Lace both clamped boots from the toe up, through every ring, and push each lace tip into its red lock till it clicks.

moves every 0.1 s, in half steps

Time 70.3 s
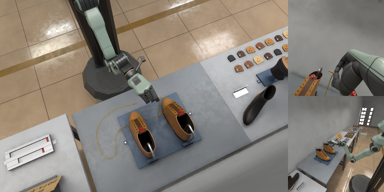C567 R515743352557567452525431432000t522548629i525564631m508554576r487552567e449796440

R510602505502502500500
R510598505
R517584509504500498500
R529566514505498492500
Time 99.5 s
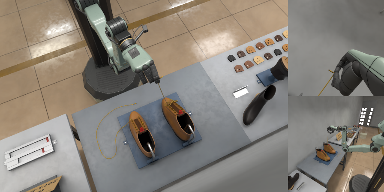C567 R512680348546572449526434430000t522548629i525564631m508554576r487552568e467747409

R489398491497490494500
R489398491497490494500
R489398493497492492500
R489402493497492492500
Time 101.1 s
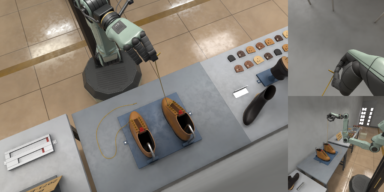C567 R508639345559566453529429435000t522548629i525564631m508554576r487552568e458709398

hold
hold
hold
hold
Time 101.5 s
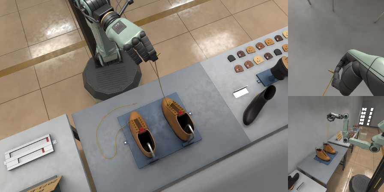C567 R508639345559566453529429435000t522548629i525564631m508554576r487552568e458709398

hold
hold
hold
hold
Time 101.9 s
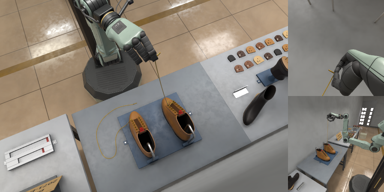C567 R508639345559566453529429435000t522548629i525564631m508554576r487552568e458709398

R502520502
R504542502
R506560499500502502500
R508574501
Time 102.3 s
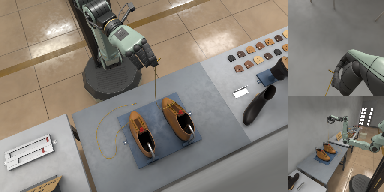C567 R509649345558566453528429435000t522548629i525564631m508554576r487552568e459717399

R508588503
R508596503
R508602503500502502500
R510604505
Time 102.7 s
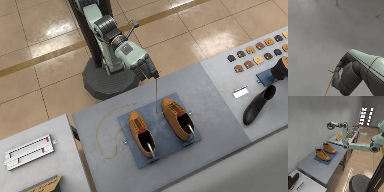C567 R511668346557566452528429435000t522548629i525564631m508554576r487552568e460737402

R510602505
R510602503
R510602503500502500500
R508602503
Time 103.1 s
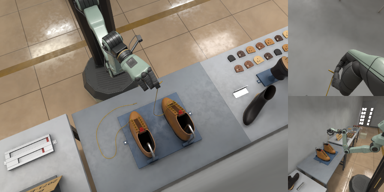C567 R513691346557566451528429435000t522548629i525564631m508554576r487552568e459759411

R508602505500502502500
R510604505
R510604503500502502500
R508602503
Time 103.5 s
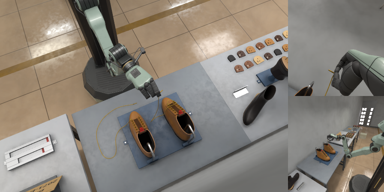C567 R515717347555567450527429435000t522548629i525564631m508554576r487552568e456778423

R508602503
R510602503500502500500
R510602505
R510604505500502502500
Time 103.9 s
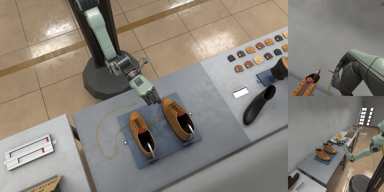C567 R517740348554567449527429435000t522548629i525564631m508554576r487552568e451793437

R508602503
R510596505
R521582510502500498500
R533562515501498494500
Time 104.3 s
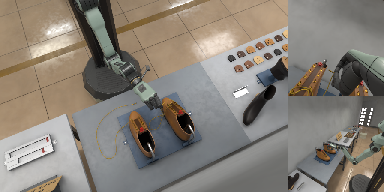C567 R521760350555567450526429434000t522548629i525564631m508554576r487552568e446802449

R544540518503496492500
R548522522505494490500
R540516525503494492500
R528520526502496496500
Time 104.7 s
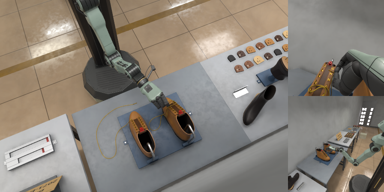C567 R531765355561564454524429433000t522548629i525564631m508554576r487552568e447804454

R518524525
R512526525
R510524523500500498500
R508522519
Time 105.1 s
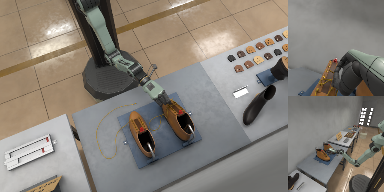C567 R534771361561564454524429433000t522548629i525564631m508554576r487552568e446807460

R505512512
hold
hold
R502500500499510512500
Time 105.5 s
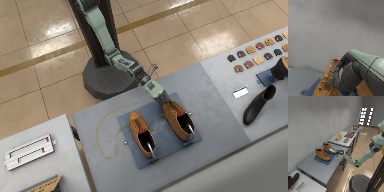C567 R534772361560565453524430433000t522548629i525564631m508554576r487552568e445807461

R504500500498522522500
R504498502496526524500
R504498502494526525500
R504498502494526525500
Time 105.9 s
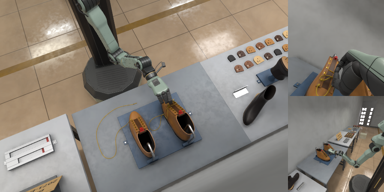C567 R534773361537572441523432431000t522548629i525564631m508554576r487552568e452805461

R504500500496526524500
R506500499496526526500
R506502499496526526500
R506502499496526524500
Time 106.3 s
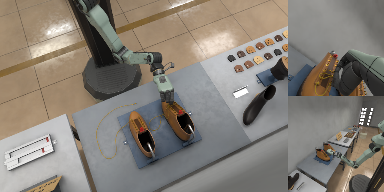C567 R534773361511575434522434428000t522548629i525564631m508554576r487552568e461802461

R506504497496526522500
R505508494497516516500
R505510492499506508500
R501506494
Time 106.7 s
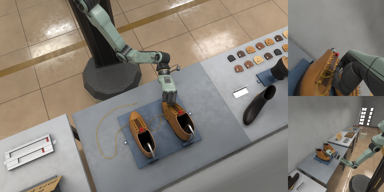C567 R534775359496574432521435427000t522548629i525564631m508554576r487552568e466799461

hold
hold
hold
hold
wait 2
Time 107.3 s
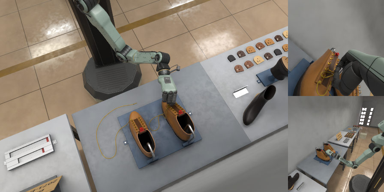C567 R534775359497574432521435427000t522548629i525564631m508554576r487552568e466799461

R500500500494498497500
R500502500487494493500
R504504502
R508504501
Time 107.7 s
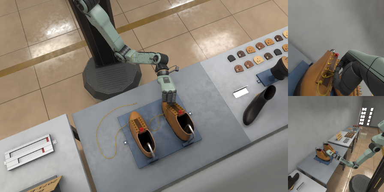C567 R534775359500570429521430432000t522548629i525564631m508554576r487552568e464801462

R512502501500496496500
R510504499501490490500
R508506499503486486500
R506506499505484484500
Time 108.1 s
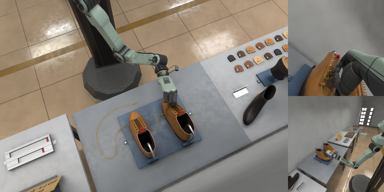C567 R537776359510570429521429432000t522548629i525564631m508554576r487552568e462802463

R506506497507482483500
R508506497506480481500
R508504499504482482500
R506502501505484486500
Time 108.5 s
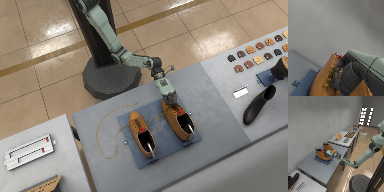C567 R540777359529571435521430432000t522548629i525564631m508554576r487552568e457804462

R504500500503490492500
hold
R500500500500500498500
hold
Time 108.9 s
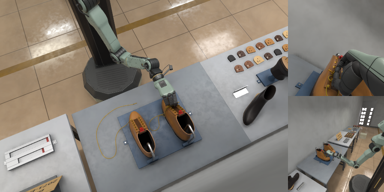C567 R541777359534570438521430432000t522548629i525564631m508554576r487552568e456804462

hold
hold
Rt501504497i501497497m500500502r500499502
Rt500499499i500502499m500498508r500499506
Rt500495500i499506500m500499508r500496509
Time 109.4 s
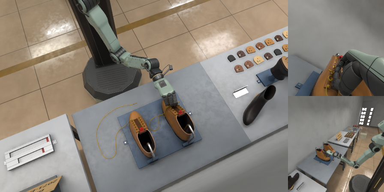C567 R541777359534570438521430432000t522548628i525564630m508554579r487551570e456804462

Rt500494501i499507501r500497509
Rm500500503r500499506
Ri500502500m500500503
hold
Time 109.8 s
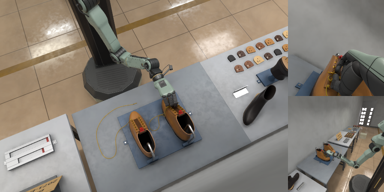C567 R541777359534570438521430432000t522542629i524571631m508553585r487548579e456804462

R498498500m500500503r500500501
R494494504
R489488509m499500502
R487486511m499500502
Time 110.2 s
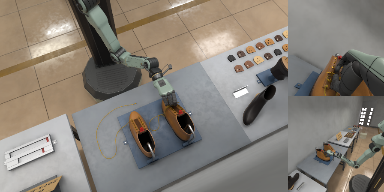C567 R539776360534570438521430432001t522542629i524571631m508553588r487548580e455804462

R487486509
R493492507m500500501
hold
hold
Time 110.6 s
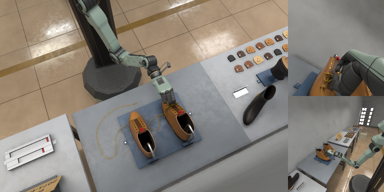C567 R538774362534570438521430432001t522542629i524571631m508553590r487548580e455805463

hold
R510500505493506515500
R521500510488514527500
R525502514487516531500
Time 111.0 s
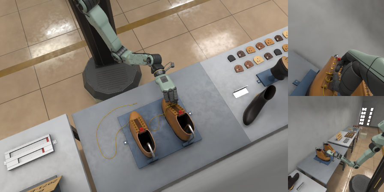C567 R540774363521570432526429435001t522542629i524571631m508553590r487548580e458804463

R525502514487516531500
R525504512487516531500
R525504510488514529500
R522510504490512525500
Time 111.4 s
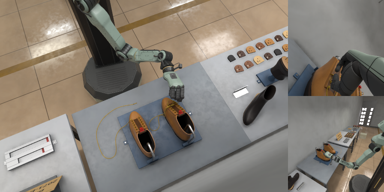C567 R544775365497565424535429438001t522542629i524571631m508553590r487548580e466800465

R518512496493508517500
R510510495497504508500
hold
hold
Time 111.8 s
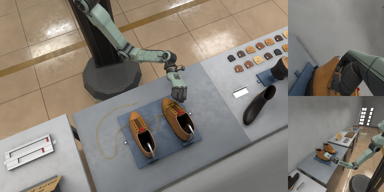C567 R546776364491563423537430439001t522542629i524571631m508553590r487548580e469799465

R498500496510494501500
R497502492520488502500
R497502490520490500500
R497506492514492501500
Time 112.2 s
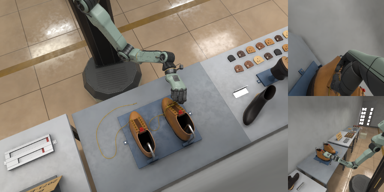C567 R546777363495572430542438433001t522542629i524571631m508553590r487548580e469798462

R499506494
R499504494502498500500
hold
hold
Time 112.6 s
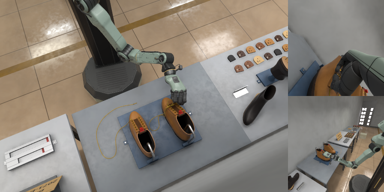C567 R546778362496573432543440433001t522542629i524571631m508553590r487548580e469797461

R500500500
hold
Rt500502500i500498500
Rt500505500i500495500
hold
Rt500504500i501495500
Rt500504500i501495500
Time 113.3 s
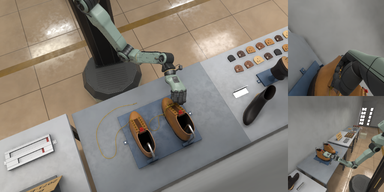C567 R546778362496573432543440433000t522547629i525566631m508553590r487548580e469797461

R506502503t500504500i501495499
R514502505t500504500i501495499
R521498508t500502498i500497498r500500499
R521494514t501504497i501495497m500500497r500500497
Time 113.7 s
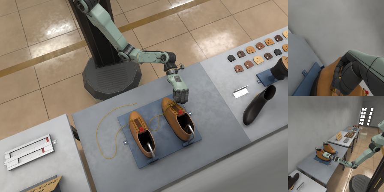C567 R549779363496573432543440433000t522548630i525564632m508553590r487548580e471796461

R518488519t501507495i501492495m500500496r500500496
R514480523
R510472527m500500496r500500496
R506468526m500500496
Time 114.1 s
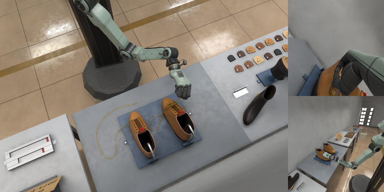C567 R552774369496573432543439433000t522548629i525563631m508553584r487548574e474795463

R503478516m500500496r500500497
Rm500500496r500501497
hold
Rm500500496r500501497
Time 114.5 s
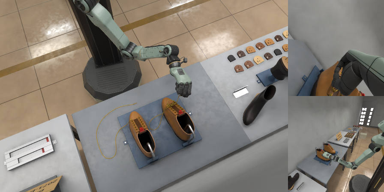C567 R552772370496573432543440433000t522548629i525563631m508553580r487549571e475795463

hold
R500496500m500501497r500501497
R506474501500502498500
R512446501
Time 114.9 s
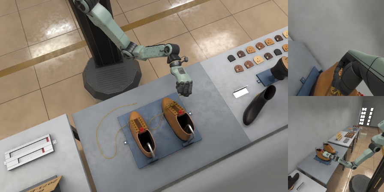C567 R553768370496573432542439433000t522548629i525563631m508554576r487550568e476794463

R516424503498502498500m500500499r500501499
R518412502498502498500
R518404502498502498500
R520400504498502498500
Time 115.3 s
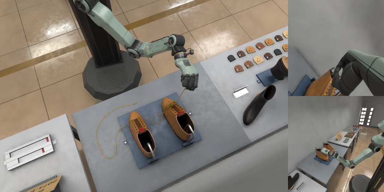C567 R557748371496572430540437433000t522548629i525563631m508554576r487551567e486784459

R520398504498504496500
R520396502496504496500
R520398502496502496500
R520398502498502496500
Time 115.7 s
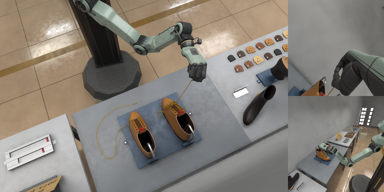C567 R561728371496570429537435434000t522548629i525563631m508554576r487551567e497770456

R520400502498502496500
R520398502496502496500
R520398504
R520398504498502498500
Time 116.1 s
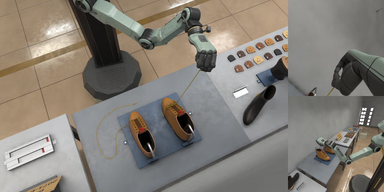C567 R567702372496569428535433434000t522548629i525563631m508554576r487551567e506753454

R520398502496502496500
R520398502496502496500
R520400502498502496500
R520402502498502496500
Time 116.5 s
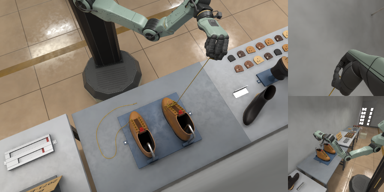C567 R571680372496568427531431434000t522548629i525563631m508554576r487551567e513732453

R518410502496502496500
R514422503
R512438503498500498500
R510452501498500498500
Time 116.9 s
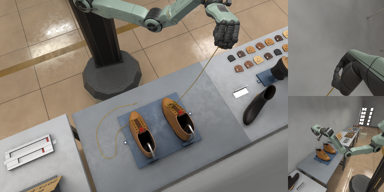C567 R575663373496567426530430435000t522548629i525563631m508554576r487551567e515715454

R506474499
hold
hold
hold
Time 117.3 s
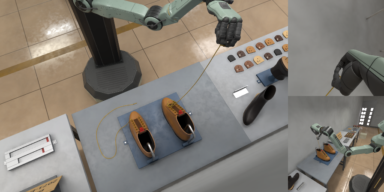C567 R575661373496566425529429436000t522548629i525563631m508554576r487551567e515711454

R498500500
hold
hold
hold
